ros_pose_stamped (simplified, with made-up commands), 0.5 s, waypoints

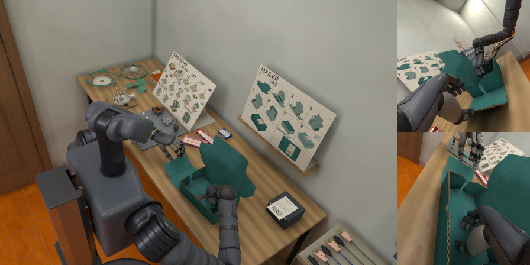R 461 -23 17, 0 -1 -100, 40 92 -1, 30, tips 15 23 124, 21 68 124, 4 68 124, -13 70 121, -28 73 109. L 442 247 85, 28 -58 -77, -33 69 -64, 43, tips 18 -19 125, 21 -78 125, 4 -78 125, -13 -78 122, -27 -80 109. Base. Camera -190 -647 1211, 49 57 -66, 81 -58 9
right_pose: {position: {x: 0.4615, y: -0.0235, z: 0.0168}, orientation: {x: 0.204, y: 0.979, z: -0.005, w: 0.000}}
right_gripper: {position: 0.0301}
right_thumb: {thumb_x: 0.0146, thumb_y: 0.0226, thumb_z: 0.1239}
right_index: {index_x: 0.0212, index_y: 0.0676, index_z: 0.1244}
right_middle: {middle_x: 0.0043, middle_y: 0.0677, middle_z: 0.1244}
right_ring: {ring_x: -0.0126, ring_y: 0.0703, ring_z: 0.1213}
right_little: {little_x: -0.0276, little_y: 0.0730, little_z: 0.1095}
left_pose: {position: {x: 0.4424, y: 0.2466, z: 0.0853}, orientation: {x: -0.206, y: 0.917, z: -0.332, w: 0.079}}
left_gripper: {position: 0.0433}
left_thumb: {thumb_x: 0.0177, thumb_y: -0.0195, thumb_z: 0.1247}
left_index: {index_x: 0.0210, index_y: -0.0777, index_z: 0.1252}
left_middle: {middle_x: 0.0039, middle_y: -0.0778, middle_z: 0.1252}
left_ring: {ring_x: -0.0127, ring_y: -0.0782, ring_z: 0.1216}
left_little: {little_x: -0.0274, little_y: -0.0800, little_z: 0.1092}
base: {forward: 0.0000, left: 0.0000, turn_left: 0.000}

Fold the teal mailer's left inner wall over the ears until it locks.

right_pose: {position: {x: 0.4609, y: -0.0261, z: -0.0039}, orientation: {x: 0.202, y: 0.979, z: -0.011, w: -0.004}}
right_gripper: {position: 0.0152}
right_thumb: {thumb_x: 0.0156, thumb_y: 0.0325, thumb_z: 0.1229}
right_index: {index_x: 0.0210, index_y: 0.0641, index_z: 0.1243}
right_middle: {middle_x: 0.0043, middle_y: 0.0673, middle_z: 0.1247}
right_ring: {ring_x: -0.0126, ring_y: 0.0695, ring_z: 0.1213}
left_pose: {position: {x: 0.4553, y: 0.2409, z: 0.0538}, orientation: {x: -0.119, y: 0.922, z: -0.366, w: 0.048}}
left_gripper: {position: 0.0468}
left_thumb: {thumb_x: 0.0151, thumb_y: -0.0159, thumb_z: 0.1247}
left_index: {index_x: 0.0210, index_y: -0.0772, index_z: 0.1256}
left_middle: {middle_x: 0.0040, middle_y: -0.0772, middle_z: 0.1252}
left_ring: {ring_x: -0.0127, ring_y: -0.0780, ring_z: 0.1216}
left_little: {little_x: -0.0273, little_y: -0.0806, little_z: 0.1092}
base: {forward: 0.0000, left: 0.0000, turn_left: 0.001}
